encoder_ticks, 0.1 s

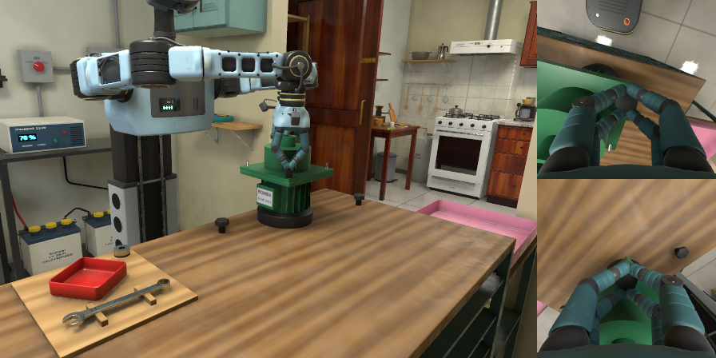R joints 98 5 -94 63 98 -91 -167, 535 8 1063, 0 0 -100, -72 -69 0, 0, tips 21 -2 129, 19 9 130, -19 5 130, -19 -9 130. L joints 99 53 -92 121 -82 92 168, 397 168 1063, 0 0 -100, -18 98 0, 0, tips 20 7 129, 19 -7 131, -19 -8 130, -19 7 130. Torso joints 752. Base. Camera 1072 -701 1253, -63 74 -25, 76 65 3
3160,2108,983,2759,3166,1014,151,0,21,-2,129,19,9,130,-19,5,130,-19,-9,130,3179,2655,1004,3430,1111,3094,3964,0,20,7,129,19,-7,131,-19,-8,130,-19,7,130,752,0,0,2048

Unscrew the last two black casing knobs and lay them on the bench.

3175,2106,988,2754,3174,1002,290,0,20,-12,130,19,11,129,-19,11,129,-19,-12,129,3188,2654,1023,3430,1127,3111,3833,0,20,9,130,19,-9,131,-19,-10,130,-19,9,131,753,0,0,2048
